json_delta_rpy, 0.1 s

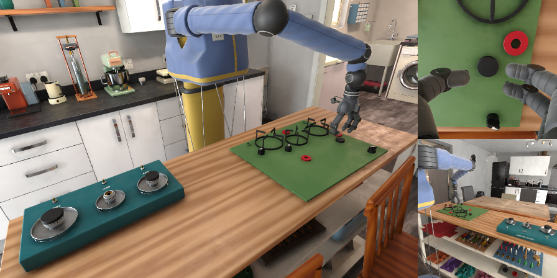R 785 207 55, -1 -1 -100, 9 100 -2, 48, tips 0 -36 159, 15 34 160, -15 34 160. Base. Camera 1282 -837 584, -76 46 -47, 55 83 -7

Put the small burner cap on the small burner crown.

{"arm": {"position": {"x": 0.4, "y": 0.0, "z": -5.9}, "rotation": {"roll": 0.0, "pitch": -0.2, "yaw": 0.0}}}
